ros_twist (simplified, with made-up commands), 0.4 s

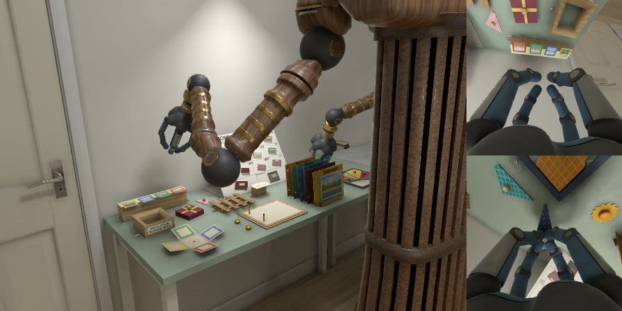R 638 -230 78, 42 1 -91, -7 100 -2, 8, tips 0 -12 177, 14 -1 178, 0 15 179, -13 -1 178. L 600 540 300, 46 26 -85, -83 46 -31, 24, tips 0 22 179, 22 0 179, 0 -22 179, -21 0 179. Camera -760 1005 646, 85 -46 -27, -49 -87 -5

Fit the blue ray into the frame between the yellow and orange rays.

right_twist: {linear: {x: -0.054, y: -0.180, z: -0.007}, angular: {x: 0.27, y: 0.36, z: -0.89}}
right_gripper: {position: 0.000}
right_thumb: {thumb_x: 0.000, thumb_y: 0.000, thumb_z: 0.000}
right_index: {index_x: -0.001, index_y: 0.003, index_z: 0.000}
right_middle: {middle_x: 0.003, middle_y: 0.001, middle_z: 0.000}
right_ring: {ring_x: 0.001, ring_y: 0.003, ring_z: -0.002}
left_twist: {linear: {x: 0.000, y: -0.001, z: 0.000}, angular: {x: 0.00, y: 0.00, z: 0.00}}
left_gripper: {position: 0.024}
left_thumb: {thumb_x: 0.000, thumb_y: 0.000, thumb_z: 0.000}
left_index: {index_x: 0.000, index_y: 0.000, index_z: 0.000}
left_middle: {middle_x: 0.000, middle_y: 0.000, middle_z: 0.000}
left_ring: {ring_x: 0.000, ring_y: 0.000, ring_z: 0.000}
